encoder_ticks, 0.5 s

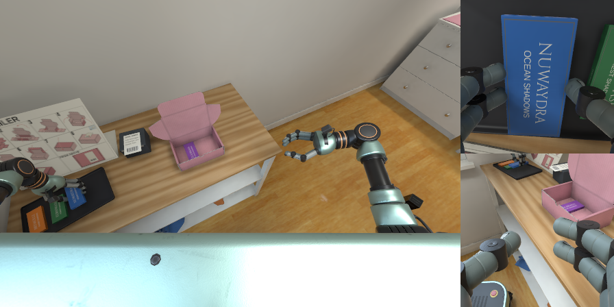R joints 7 32 88 106 -92 5, 450 -205 245, 0 96 -29, 100 0 0, 28, tips 0 -23 145, 12 22 146, -12 22 147. L joints -8 60 64 65 -70 -76, 338 659 55, 0 0 -100, -61 79 0, 50, tips 0 33 145, 12 -34 147, -12 -34 147. Torso joints 825. Base. Head 0 60. Camera 120 2 770, 50 0 -86, 0 -100 0
2125,2417,3054,3252,999,2103,28,0,-23,145,12,22,146,-12,22,147,1962,2727,2774,2793,1253,1179,50,0,33,145,12,-34,147,-12,-34,147,825,0,0,2048,2048,2727

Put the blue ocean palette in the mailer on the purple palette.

2125,2417,3054,3252,999,2103,28,0,-23,145,12,22,146,-12,21,147,2018,2619,2998,2623,1103,1341,35,0,24,144,12,-28,146,-12,-28,146,825,0,0,2048,2049,2727
